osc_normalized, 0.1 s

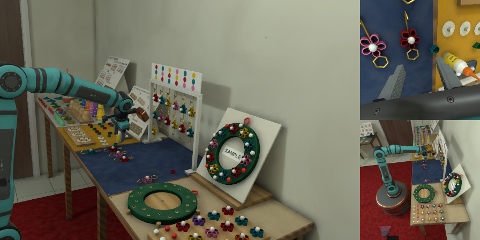R 658 277 81, 7 37 -93, -16 92 35, 56. Base. Camera 91 -1139 601, 54 80 -26, 84 -54 6

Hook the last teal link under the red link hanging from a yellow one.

[-0.027, 0.008, -0.008, -0.074, 0.073, 0.008, -0.01, 0.000, 0.000, 0.000]
